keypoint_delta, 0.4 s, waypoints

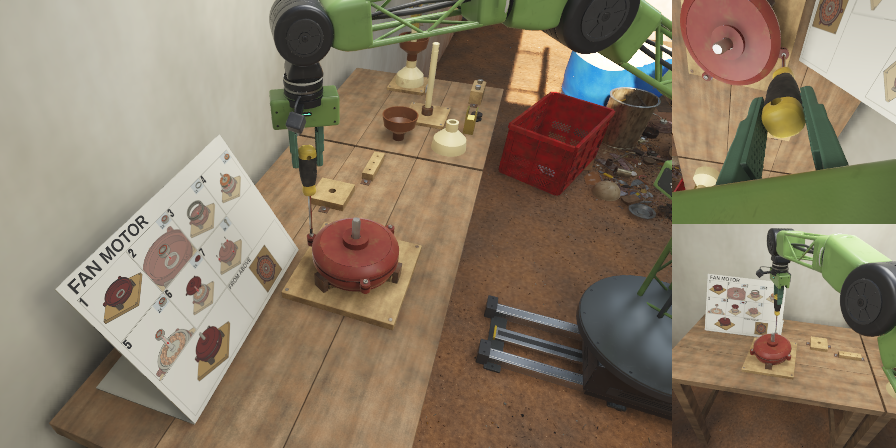R -53 478 726, 0 100 0, -99 0 -15, 32. Base. Camera 728, 0 65 76, 100 0 0

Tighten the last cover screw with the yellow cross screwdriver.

R500507500467500499532500502 B500500500
